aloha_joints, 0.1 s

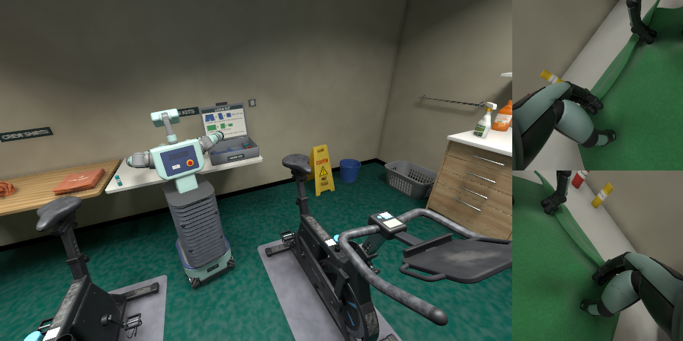R joints 77 63 -71 114 63 -84 105, 568 -177 18, 6 0 -100, 100 -4 6, 35, tips 12 17 104, 18 65 105, 3 65 105. L joints 80 31 -63 87 64 -75 70, 608 -22 19, 5 -3 -100, -90 44 -6, 38, tips 13 -15 104, 18 -65 105, 3 -66 105. Torso joints 162. Base. Camera -1475 214 822, 78 -43 -46, -52 -85 -8
[1.399, 0.550, -1.106, 1.517, 1.113, -1.301, 1.225, 0.47, 0.013, -0.015, 0.104, 0.018, -0.065, 0.105, 0.003, -0.066, 0.105, 1.337, 1.093, -1.240, 1.984, 1.105, -1.463, 1.827, 0.44, 0.012, 0.017, 0.104, 0.018, 0.065, 0.105, 0.003, 0.065, 0.105, 0.162, 0.000, 0.000, 0.000]

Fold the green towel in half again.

[1.400, 0.545, -1.105, 1.500, 1.113, -1.292, 1.212, 1.00, 0.014, 0.017, 0.101, 0.018, -0.092, 0.102, 0.004, -0.091, 0.103, 1.339, 1.088, -1.239, 1.971, 1.106, -1.456, 1.817, 1.00, 0.013, -0.014, 0.101, 0.018, 0.092, 0.102, 0.003, 0.092, 0.102, 0.162, 0.000, 0.000, 0.000]
